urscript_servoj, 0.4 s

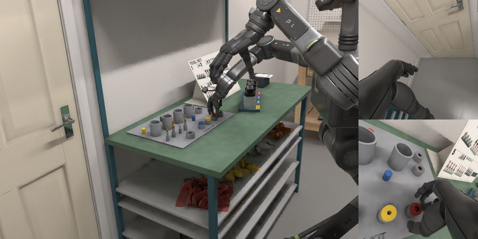R joints 98 56 -122 100 -126 79 -61, 483 -402 42, 0 0 -100, 44 -90 0, 54, tips 15 12 124, 24 82 126, 6 82 125, -10 41 66, -21 39 60. L joints 124 60 -79 111 86 -105 61, 407 292 422, 0 0 -100, -97 -25 0, 96, tips 15 12 123, 21 -106 124, 4 -106 125, -13 -107 122, -28 -104 102. Torso joints 336. Base. Camera 437 1245 668, 13 -92 -37, -99 -12 -5
servoj([1.7137, 0.9757, -2.1295, 1.7449, -2.2026, 1.3761, -1.0640]) # right
rq_move(111) # right
set_thumb([0.015, 0.012, 0.124]) # right
set_index([0.024, 0.082, 0.126]) # right
set_middle([0.006, 0.082, 0.125]) # right
set_ring([-0.010, 0.041, 0.066]) # right
set_little([-0.021, 0.039, 0.060]) # right
servoj([2.1673, 1.0537, -1.3757, 1.9324, 1.5015, -1.8366, 1.0576]) # left
rq_move(0) # left
set_thumb([0.015, 0.012, 0.123]) # left
set_index([0.021, -0.106, 0.124]) # left
set_middle([0.004, -0.106, 0.125]) # left
set_ring([-0.013, -0.107, 0.122]) # left
set_little([-0.028, -0.104, 0.102]) # left
set_torso([0.336])
set_base([0.000, 0.000, 0.0000])

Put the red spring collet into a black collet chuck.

rq_move(145) # right
set_thumb([0.015, 0.019, 0.124]) # right
set_index([0.024, 0.074, 0.125]) # right
set_middle([0.006, 0.075, 0.125]) # right
